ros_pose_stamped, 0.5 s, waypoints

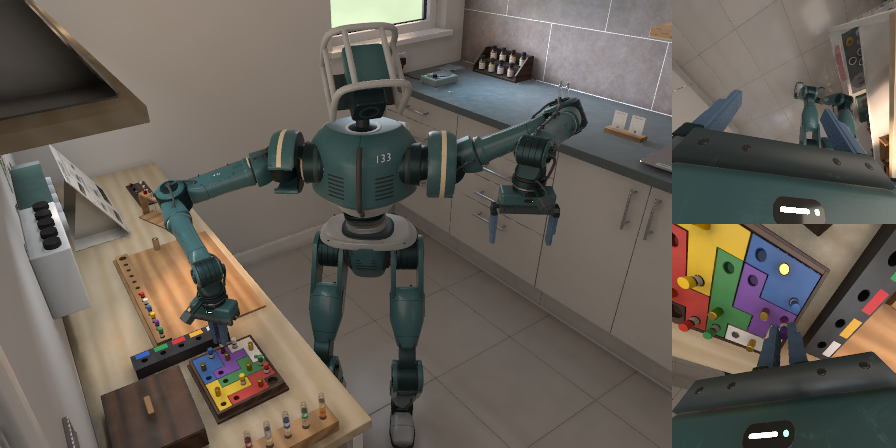R 429 -334 75, 0 0 -100, -18 -98 0, 12. L 345 380 355, 0 0 -100, 0 -100 0, 110. Base. Camera 1408 141 1013, -85 -14 -51, -14 99 -4
right_pose: {position: {x: 0.4289, y: -0.3344, z: 0.0746}, orientation: {x: 0.996, y: -0.090, z: 0.000, w: 0.001}}
right_gripper: {position: 0.0115}
left_pose: {position: {x: 0.3448, y: 0.3803, z: 0.3553}, orientation: {x: 1.000, y: 0.000, z: 0.000, w: 0.000}}
left_gripper: {position: 0.1100}
base: {forward: 0.0000, left: 0.0000, turn_left: 0.000}

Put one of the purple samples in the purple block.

right_pose: {position: {x: 0.4299, y: -0.3354, z: 0.0684}, orientation: {x: 0.996, y: -0.090, z: 0.000, w: 0.001}}
right_gripper: {position: 0.0080}
